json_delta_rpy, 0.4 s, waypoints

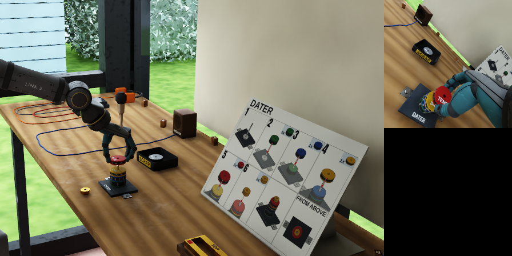R 468 -178 891, 0 0 -100, 92 -39 0, 36, tips 13 14 104, 20 63 105, 6 63 105. Base. Camera -360 -1284 1459, 67 67 -33, 71 -70 4

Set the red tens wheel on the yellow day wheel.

{"arm": {"position": {"x": 0.3, "y": 0.0, "z": -4.0}, "grip": 0.27, "thumb": {"thumb_x": 0.9, "thumb_y": 14.2, "thumb_z": -2.2}, "index": {"index_x": -0.8, "index_y": -6.7, "index_z": -1.2}, "middle": {"middle_x": -0.1, "middle_y": -7.1, "middle_z": -1.8}}, "base": {"forward": 0.1, "left": -0.1, "turn_left": 0.0}}
